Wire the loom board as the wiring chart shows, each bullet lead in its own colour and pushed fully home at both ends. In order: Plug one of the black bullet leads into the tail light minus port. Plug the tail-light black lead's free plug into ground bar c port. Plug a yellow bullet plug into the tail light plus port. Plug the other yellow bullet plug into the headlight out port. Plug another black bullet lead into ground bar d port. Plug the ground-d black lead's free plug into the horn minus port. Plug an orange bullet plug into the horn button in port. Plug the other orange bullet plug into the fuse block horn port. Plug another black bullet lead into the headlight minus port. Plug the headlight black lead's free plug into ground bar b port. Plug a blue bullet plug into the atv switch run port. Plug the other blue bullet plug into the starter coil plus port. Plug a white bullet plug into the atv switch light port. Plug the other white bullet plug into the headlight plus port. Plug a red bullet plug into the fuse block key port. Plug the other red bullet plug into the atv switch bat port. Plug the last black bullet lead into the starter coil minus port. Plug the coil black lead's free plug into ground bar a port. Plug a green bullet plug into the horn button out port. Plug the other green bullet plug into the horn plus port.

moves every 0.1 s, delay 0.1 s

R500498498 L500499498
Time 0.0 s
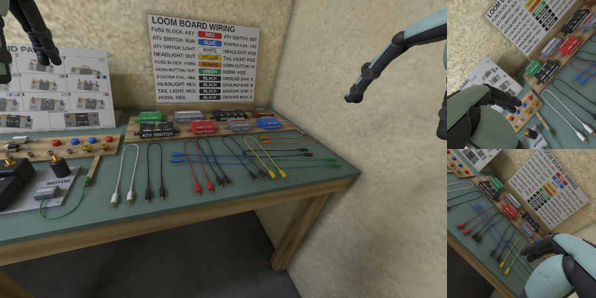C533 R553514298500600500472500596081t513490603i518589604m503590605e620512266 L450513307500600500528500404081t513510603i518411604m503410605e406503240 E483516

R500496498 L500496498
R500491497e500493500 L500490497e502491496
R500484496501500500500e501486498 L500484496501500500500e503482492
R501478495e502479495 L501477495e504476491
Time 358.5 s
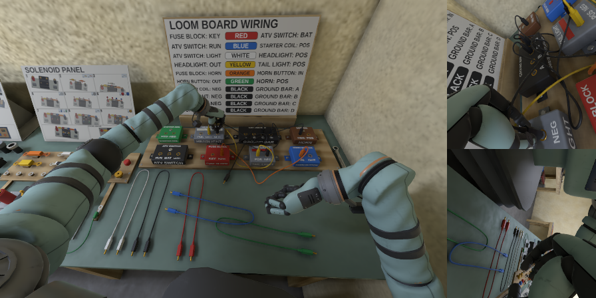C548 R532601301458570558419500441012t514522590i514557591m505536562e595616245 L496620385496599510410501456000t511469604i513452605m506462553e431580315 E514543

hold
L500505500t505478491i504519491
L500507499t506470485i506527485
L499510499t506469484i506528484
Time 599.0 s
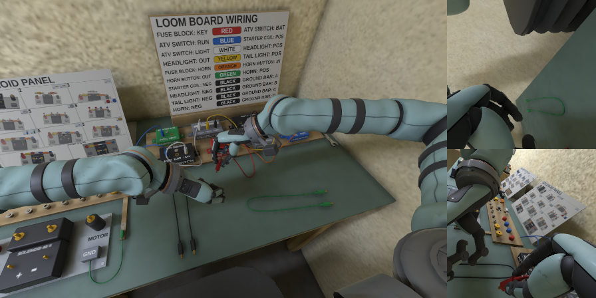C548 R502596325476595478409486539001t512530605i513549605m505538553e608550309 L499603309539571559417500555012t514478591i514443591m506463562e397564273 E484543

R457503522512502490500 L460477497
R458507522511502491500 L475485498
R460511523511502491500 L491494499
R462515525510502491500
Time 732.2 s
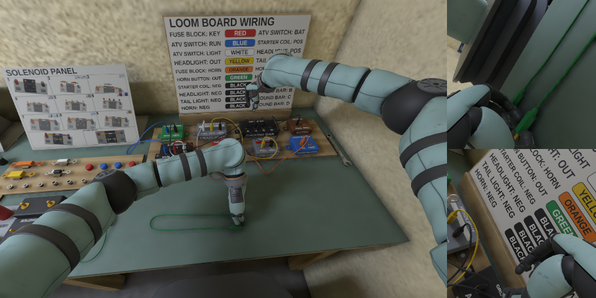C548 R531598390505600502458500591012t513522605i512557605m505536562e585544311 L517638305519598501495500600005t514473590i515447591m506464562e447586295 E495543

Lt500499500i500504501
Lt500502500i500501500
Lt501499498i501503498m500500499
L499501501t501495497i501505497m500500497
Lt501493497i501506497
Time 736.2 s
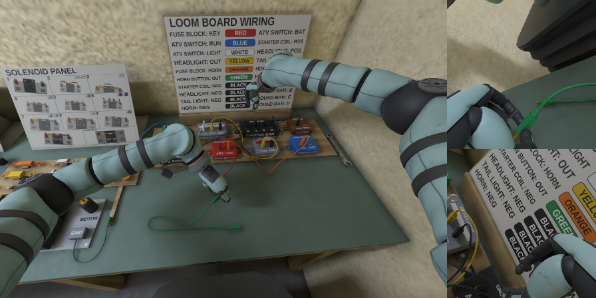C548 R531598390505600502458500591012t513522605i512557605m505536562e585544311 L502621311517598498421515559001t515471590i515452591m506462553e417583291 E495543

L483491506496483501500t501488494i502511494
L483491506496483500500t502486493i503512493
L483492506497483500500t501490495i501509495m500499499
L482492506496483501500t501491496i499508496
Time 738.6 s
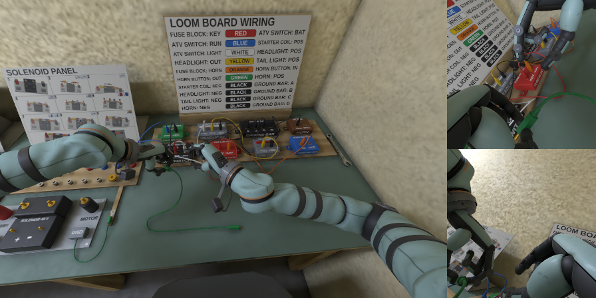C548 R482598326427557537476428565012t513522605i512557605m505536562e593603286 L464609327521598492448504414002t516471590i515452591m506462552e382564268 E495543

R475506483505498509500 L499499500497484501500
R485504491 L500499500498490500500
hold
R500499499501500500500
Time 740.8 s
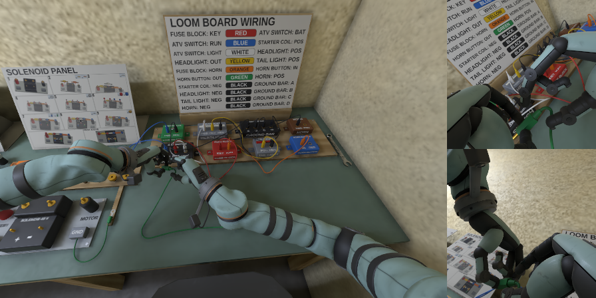C548 R469605324421547539482421559012t513522605i512557605m505536562e579616276 L463609327531595502471512405001t514471590i515452591m506462552e381568263 E495543

R500499500 Lt501492496i501508495
hold
hold
hold
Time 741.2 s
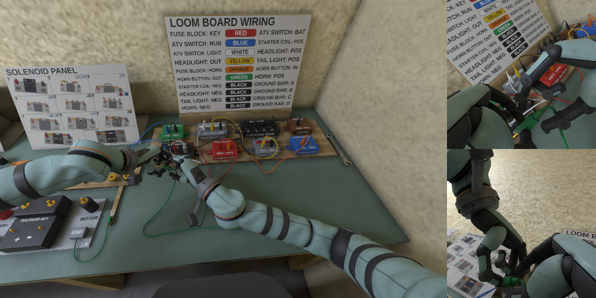C548 R468605325420547539483422559012t513522605i512557605m505536562e578616276 L463609327531595502471512405001t514471590i515452591m506462552e380568263 E495543

hold
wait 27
Lt502491495i502508496
hold
Rt500502500i500498500
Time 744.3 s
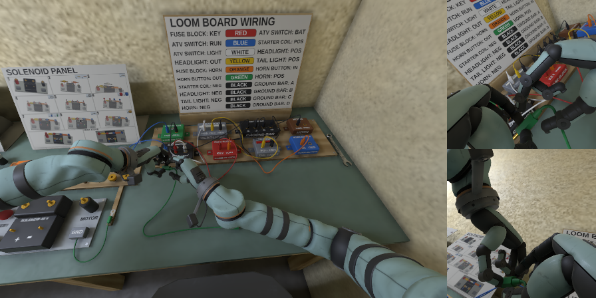C548 R468605325421547539483422559012t513522605i512557605m505536562e578616276 L463609327531595502471512405001t515471590i516452591m506462552e380568263 E495543

R500499500t500505500i500495500
R498500500i500495500
Rt500505500i501494500
Rt500505500i501494500
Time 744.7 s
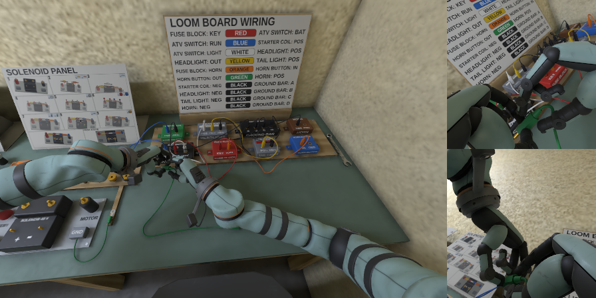C548 R467606325421547539483421559006t513526605i513553606m505536562e577616276 L463609327531595502471512405001t515471590i517452591m506462552e380568263 E495543

Rt500505500i501494500
Rt500505500i500499500
Rt500502499i500496499
Rt500507497i501490497m500500499
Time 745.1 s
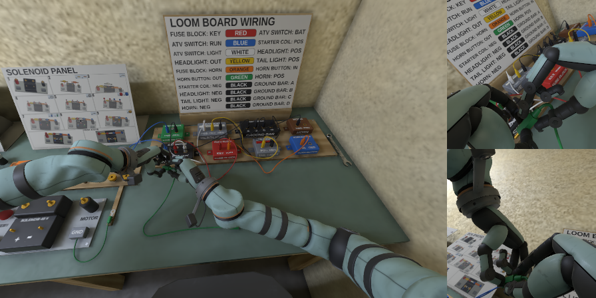C548 R467605325421547539483421559002t513529605i513551606m505536562e577616276 L463609327531595502471512405001t515471590i517452591m506462552e380568263 E495543

Rt500512496i502485496m500500497
Rt501514495i503484494
Rm500500497
Rm500500497
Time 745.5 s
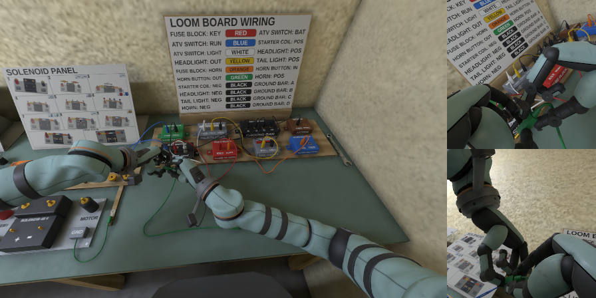C548 R467605325421547539483421559000t513530604i513549606m505537559e577616276 L463609327531595502471512405001t516471590i517452591m506462552e380568263 E495543

hold
Rm500500497
Lt501492496i500507496
Lt500497499i500503499
Rm500500498 Lt500501500i500499500
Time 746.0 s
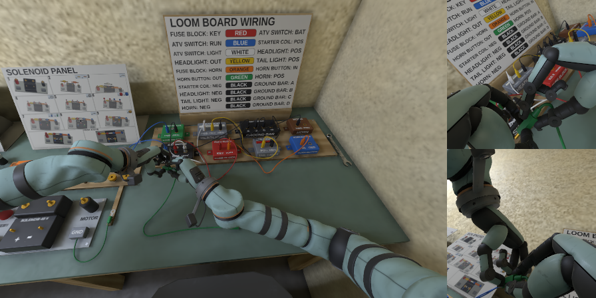C548 R467605325421547539483421559000t513530604i514549606m505537556e577616276 L463609327531595502471512405001t516471590i517452591m506462552e380568263 E495543

hold
Lt500501499i500498500
Rm500501498 Lt500502499i500497500
Lt500504500i500495500
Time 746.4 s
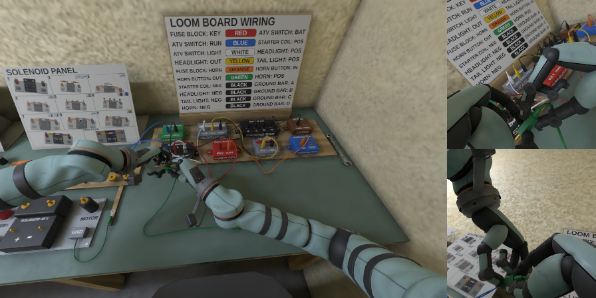C548 R467605325421547539483421559000t512530604i514549606m505537554e577616276 L463609327531595502471512405005t516474591i517451591m506462552e380568263 E495543

Lt499506500i499494500m500501505
Li498495500m500501507
Lt499502500m500501507
Lm500500505
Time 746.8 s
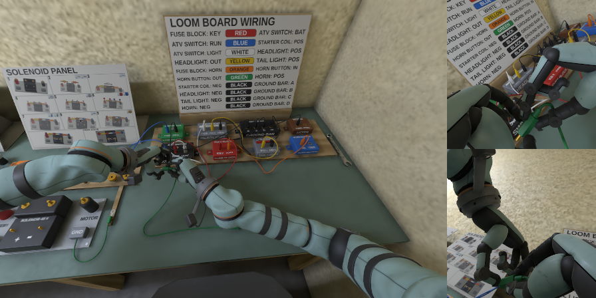C548 R467605325421547539483421559001t512530604i514549606m505538553e577616276 L463609327531595502471512405012t515479591i516444591m506464557e380568263 E495543

Lm500500504
Lt500499500
hold
R501498500
R506493500498502499500 L496495500
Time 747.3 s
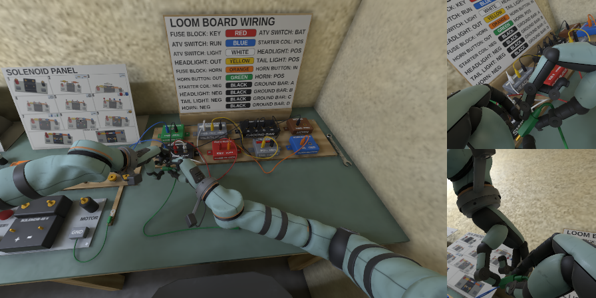C548 R467605325421547539483421559001t512530604i514549606m505538553e577616276 L463609327531595502471512405012t515478591i515444591m506464562e380568263 E495543

R514488500496504498500 L489490502
R521486502494507495500e513489511 L483482503500499503500
R526486505491510493500e512489512 L479474503499499508500
R532487508489512492500e512490509 L477467503499498512500
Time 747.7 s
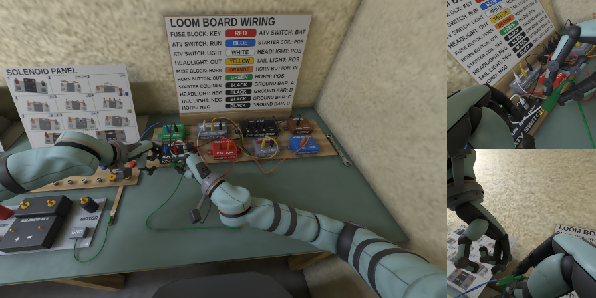C548 R474601326426554541484427567001t512530604i514549606m505538553e581614279 L457604328528596502471511405012t515478591i515444591m506464562e379563262 E495543

R537489510489512491500 L477462503499497514500
R541490513489512491500 L483465502498497515500
R545491515489512491500e517490504 L490472501498498516500
R548493517489512492500e520487505 L495483501499499511500
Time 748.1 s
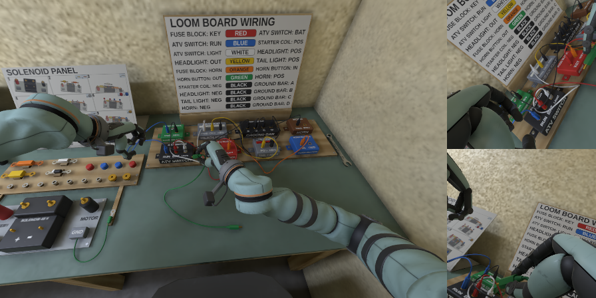C548 R491598332442570542488442580000t512530604i514548606m505538553e586610281 L448590330507600501473503404012t515478591i515444591m506464562e378549262 E495543

R549494518490511492500e521487504 L500493500
R549495519490511492500e520487503 L501498499
R549495519490511492500e520485503
R549496519491511492500e521483502
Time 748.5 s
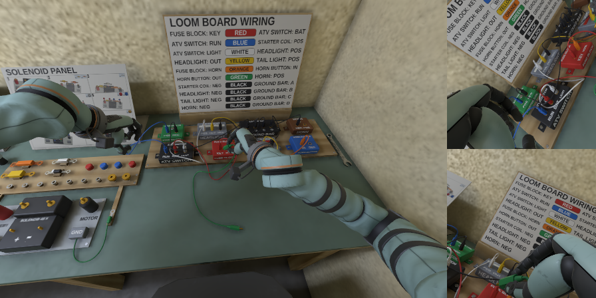C548 R513596339458582538496456590000t512530604i514548606m505538553e596604282 L446587330500600500474500404012t515478591i515444591m506464562e379546264 E495543

R549498520491511492500e521482502
R549499520491511493500e519482501
R548500519491510493500e518482501
R548500519491510493500e517482501
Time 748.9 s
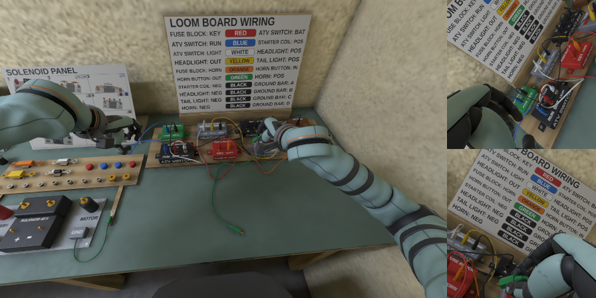C548 R534596348473591531506469595000t512530604i514548606m505538553e605597283 L446587330500600500474500404012t515478591i515444591m506464562e379546264 E495543

R548501520491511492500e514482502
R548503520490511492500
R547504520490511492500
R547506520490511491500
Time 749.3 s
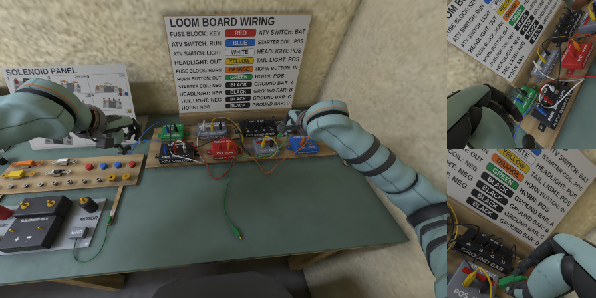C548 R556598357487597520519483597000t512530604i514548606m505538553e612589283 L446587330500600500474500404012t515478591i515444591m506464562e379546264 E495543

R546507519490511491500
R543509518490512491500
R539511518490512491500
R536515516491510493500
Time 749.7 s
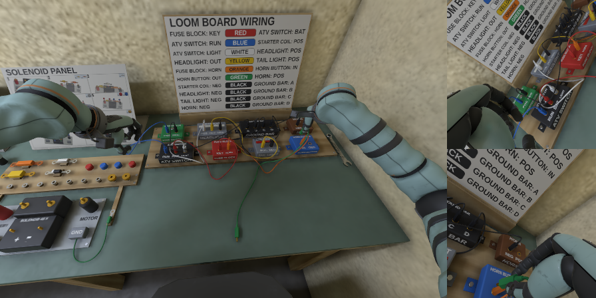C548 R576602365502600505534495594000t512530604i514548606m505538553e614583285 L446587330500600500474500404012t515478591i515444591m506464562e379546264 E495543

R534519515493507494500
R527522511497504496500
R518524506
R508517502
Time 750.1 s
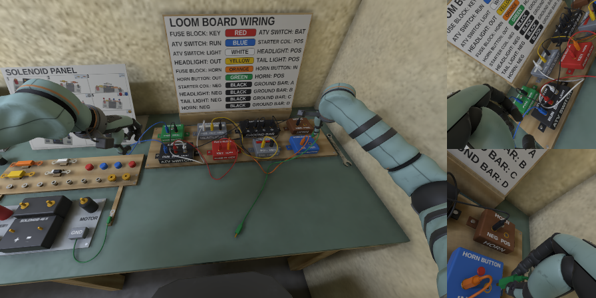C548 R590612371509599495542501591000t512530604i514548606m505538553e612582287 L446587330500600500474500404012t515478591i515444591m506464562e379546264 E495543

R502506500
hold
hold
hold
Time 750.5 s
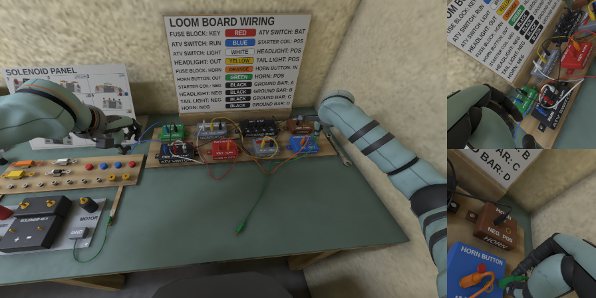C548 R591615371509599496542500591000t512530604i514548606m505538553e612583286 L446587330500600500474500404012t515478591i515444591m506464562e379546264 E495543

hold
R499498499
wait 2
R498503497
R497507497
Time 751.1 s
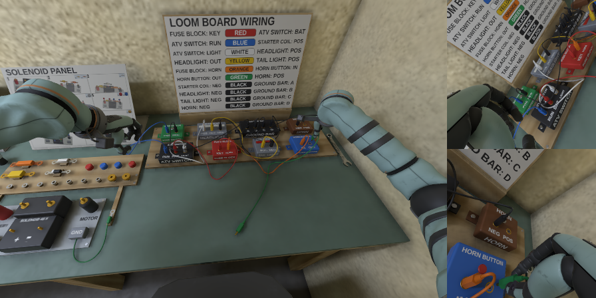C548 R591615371509599496542500591000t512530604i514548606m505538553e612583287 L446587330500600500474500404012t515478591i515444591m506464562e379546264 E495543

R498506498
R499503498
R500503499
R500503499
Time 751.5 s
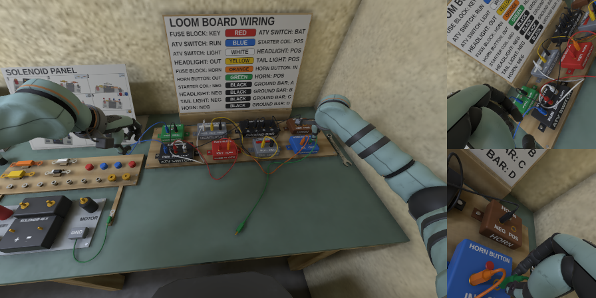C548 R590618371509599496542500591000t512530604i514548606m505538553e612585286 L446587330500600500474500404012t515478591i515444591m506464562e379546264 E495543

R500503499
R500504498
hold
R500502499
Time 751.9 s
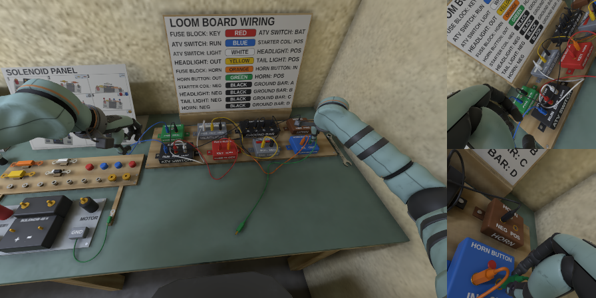C548 R590620371509599496542499591000t511530604i514548606m505538553e612585286 L446587330500600500474500404012t515478591i515444591m506464562e379546264 E495543

hold
hold
R500504499t503516495i502484494
R500506499t503518493i502481492
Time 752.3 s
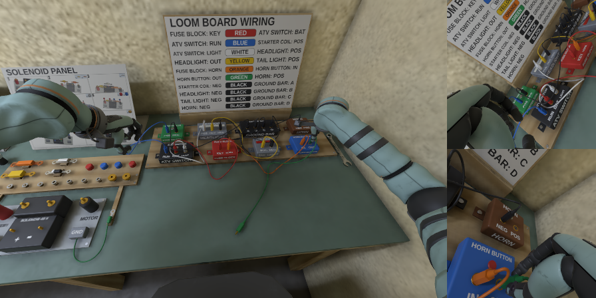C548 R590620371509599496542499591000t511530604i514548606m505538553e612585286 L446587330500600500474500404012t515478591i515444591m506464562e379546265 E495543

R500505499i503481492
Rt504518493
hold
hold
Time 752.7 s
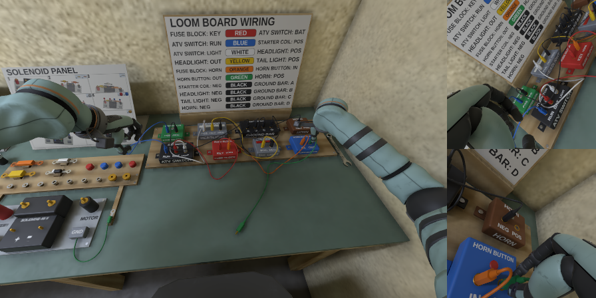C548 R590621372509599496542499591000t509530604i513548606m505538553e612586286 L446587330500600500474500404012t515478591i515444591m506464562e379546265 E495543

hold
R501505498t506522491i504478490
R500508499t507530485i506471483
R500511498t508531484i507470482
R500513498i506469482
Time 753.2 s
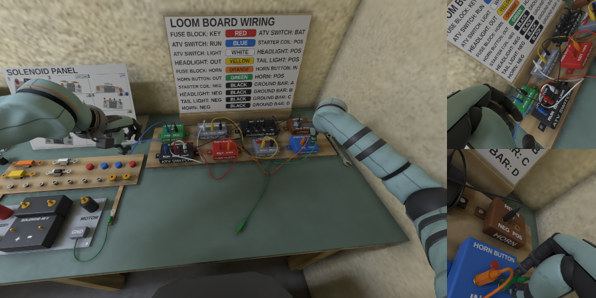C548 R590621372509600497542499591000t507531603i514547605m505538553e612586286 L446587330500600500474501404012t515478591i515444591m506464562e379546265 E495543

R501511498
R502508497
R502502498
R502497499
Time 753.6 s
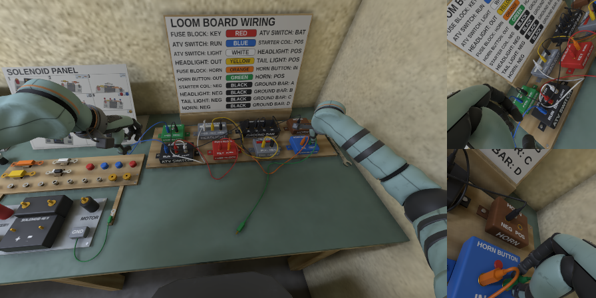C548 R590622372510599497542499591000t505532603i514547605m505538553e612587286 L447587330501600500474501404012t515478591i515444591m506464562e379546265 E495543

R502496499
hold
R501496498
hold
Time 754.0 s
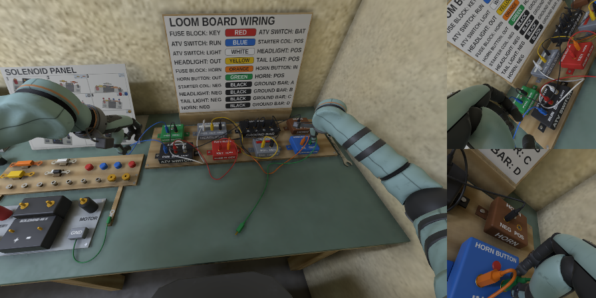C548 R590622371509600496542500591000t505531603i514545605m505538553e611586285 L446587330500600500474500404012t515478591i515444591m506464562e379546264 E495543

hold
R502497498
R503498499t510522491i503479489m500500502
Rt508505498i500497497m500499506
Rt508493501i498510500m500498507
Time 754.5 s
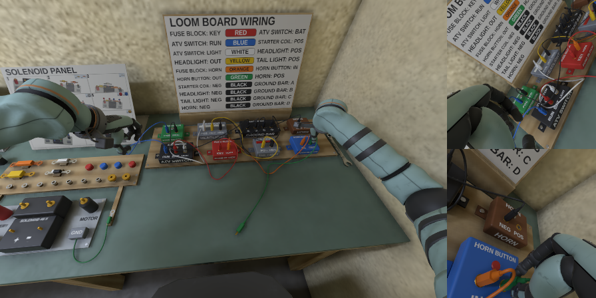C548 R590622371509600496542500591000t505531603i515545605m505538553e612586285 L446587330500600500474500404012t515478591i515444591m506464562e379546264 E495543

Rt508491501i498512500m500499507
Rt507491501i498511501m500499504
Ri499506500m500500503
Rt500498500i499501500m500501504
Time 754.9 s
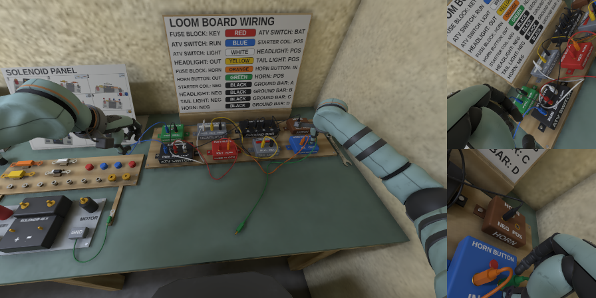C548 R590621372509599496542500591012t514522604i513557605m505536560e611586286 L446587330500600500474500404012t515478591i515444591m506464562e379546264 E495543

Rt499501500i500499500
Rm499501503
Rt499501500m500501501
R500497499m500500499
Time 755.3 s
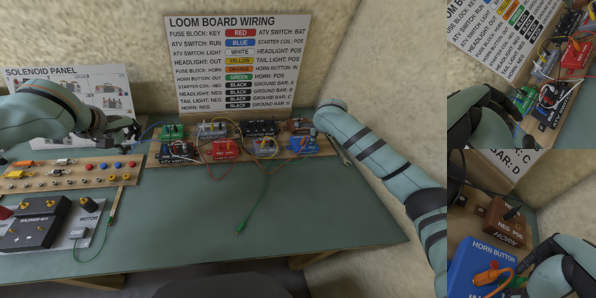C548 R590622372509599496542500591013t513522604i513557605m505537564e611586286 L446587330500600500474500404012t515478591i515444591m506464562e379546264 E495543

R500493499
R500487499
R500481499
R499477499
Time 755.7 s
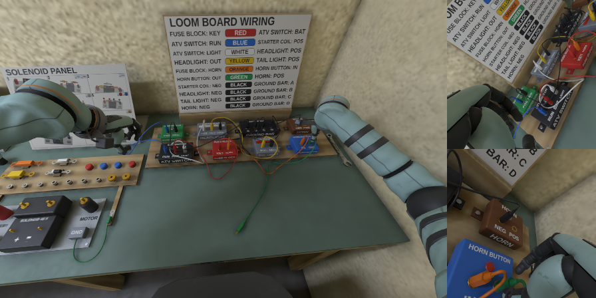C548 R590618372509599496542500591012t513522604i513557605m505537563e611585286 L446587330500600500474500404012t515478591i515444591m506464562e379546264 E495543

R500476499
R501479499
R500487499
hold
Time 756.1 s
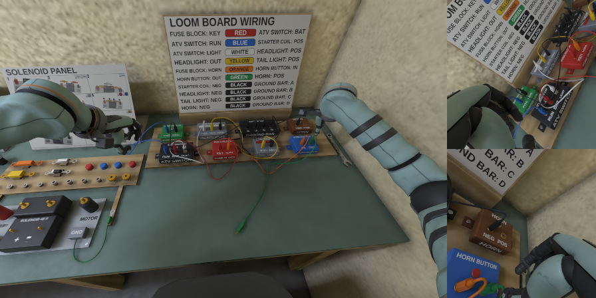C548 R591610372509599496542500591012t513522604i513557605m505537563e612582288 L446587330500600500474500404012t515478591i515444591m506464562e379546264 E495543

hold
hold
R491483496503494501500 L502499498500507500500t500498500i500501500
R481468494507489501500 L504500497500515500500t500494498i500505498m500500498
R472467493508488501500 L506501495500518500500t500497499i500502499m499500500
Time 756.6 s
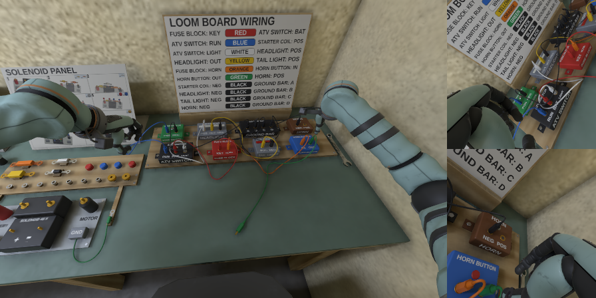C548 R589607371509600498539498592012t513522604i513557605m505537563e613581287 L447587330500600500470500405012t515478591i515444591m506464562e378546264 E495543

R464471492507488501500 L509502494500518500500t500501500i500499501
R460476492506489501500 L512503493500518500500m500500501
R458480492505490501500 L515505492500518500500t500502501
R457481491505490501500 L519506490500518500500
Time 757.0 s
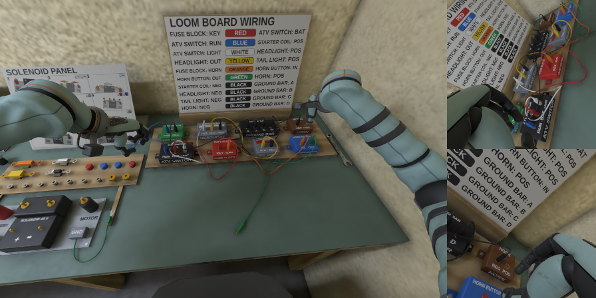C548 R574594369507599511522488597012t513522604i513557605m505537563e612579289 L451589328500600500445500417009t515476590i515445591m505464562e379548264 E495543

R456483491506490502500 L521506488500518500500
R456484491506490502500 L523507487500518500500
R456486491506490501500 L525508487500518500500
R456487491506489501500 L526509486500518500500
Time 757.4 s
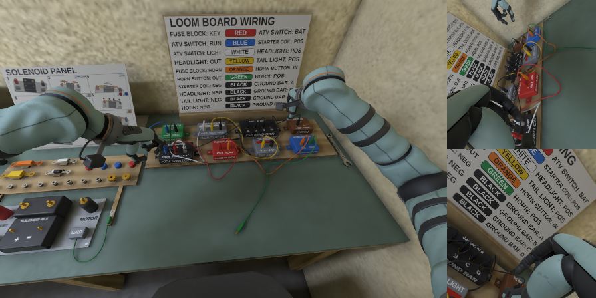C548 R554587366503598520507480598012t513522604i513557605m505537563e606580294 L460592323500600500424500435010t515477591i515444592m505464562e381553268 E495543

R458488491507488502500 L527510486500518500500
R467491492508487502500 L529510485500518499500
R478493494508487502500 L530510484500518499500
R490496496504492501500 L531512484500517500500
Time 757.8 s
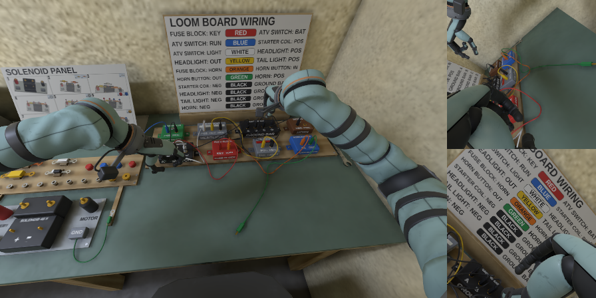C548 R537582363497595530490469595012t513522604i513557605m505537563e600581297 L472597317500600500409500459010t515477591i515444592m505464562e386559275 E495543

R498498498501497500500 L532512484500518500500
L531512484500518500500
L530513484500518500500
L530513484500518500500
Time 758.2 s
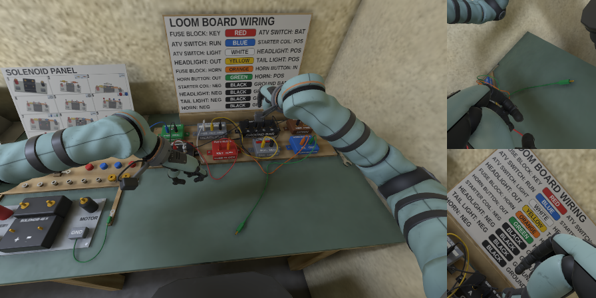C548 R534582362494594534483466593012t513522604i513557605m505537563e600582297 L485603311500600500401500485010t515477591i515444592m505464562e395565283 E495543

L530513484500518500500
L529514485500517499500e528519513
L528514485500517499500e528519511
L526514486500518500500e528515510
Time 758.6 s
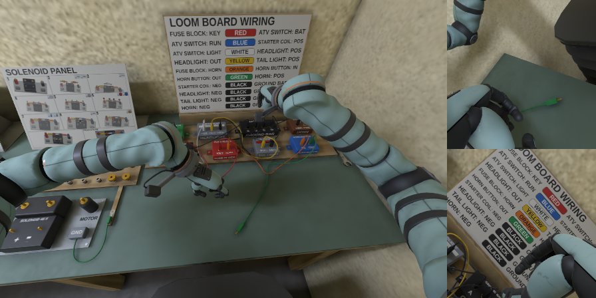C548 R534582362494594534484466593012t513522604i513557605m505537563e600582297 L499609304500600500401500512010t515477591i515444592m505464562e406572290 E495543

L524513487500518500500
L522513487501518500500
L520513488501518500500
L518514490500518499500
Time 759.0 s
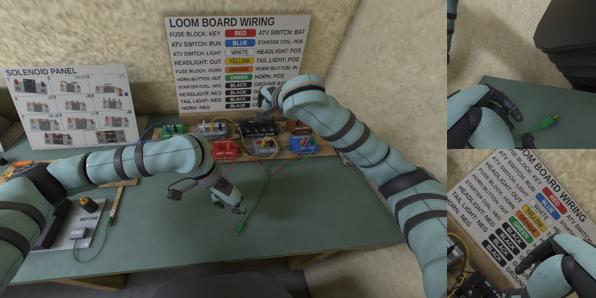C548 R534582362494594534484466593012t513522604i513557605m505537563e600582297 L509616299500600500408500539010t515477591i515444592m505464562e419578294 E495543

L516514491500517499500
L514518492500512500500
L512520493500507500500
L506513495
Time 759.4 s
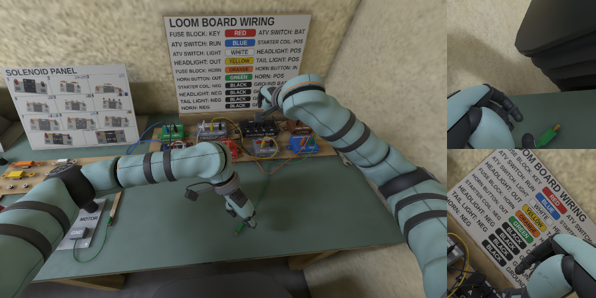C548 R534582362494594534484466593012t513522604i513557605m505537563e600582297 L517624295500600500420500560010t515477591i515444592m505464562e429583295 E495543

hold
L499499499
hold
hold
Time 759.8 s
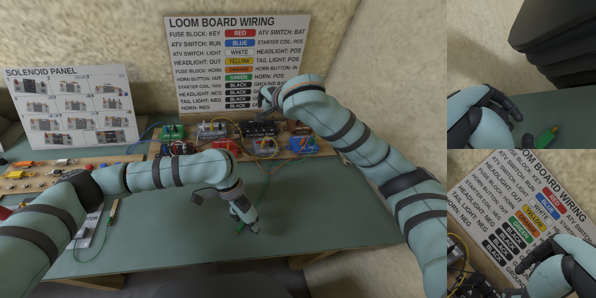C548 R534582362494594534484466593012t513522604i513557605m505537563e600582297 L519628294500600500422500562010t515477591i515444592m505464562e431585295 E495543

hold
hold
L498498500
hold
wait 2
